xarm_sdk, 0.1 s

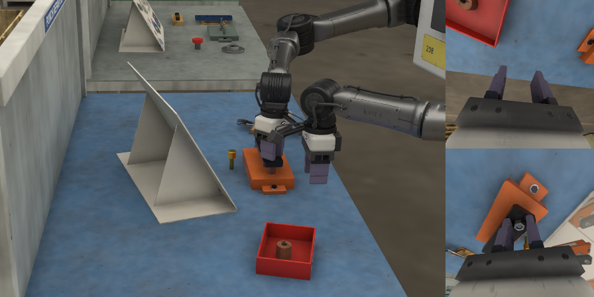R 570 24 87, 0 0 -100, 83 56 0, 25. L 562 268 140, -1 0 -100, -21 -98 0, 46. Base. Camera 1174 1531 787, -27 -88 -39, -96 29 2
right.set_servo_cartesian([570.1, 23.7, 87.3, -180.0, 0.3, 124.3])
right.set_gripper_position(227)
left.set_servo_cartesian([561.8, 267.6, 140.0, 179.9, 0.3, -12.3])
left.set_gripper_position(419)
base.move(0.0, 0.0, 0.0)

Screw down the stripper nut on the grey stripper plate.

right.set_servo_cartesian([570.1, 23.7, 87.3, -180.0, 0.3, 154.3])
left.set_servo_cartesian([562.0, 267.5, 140.1, 179.9, 0.3, -12.3])
base.move(0.0, 0.2, 0.0)
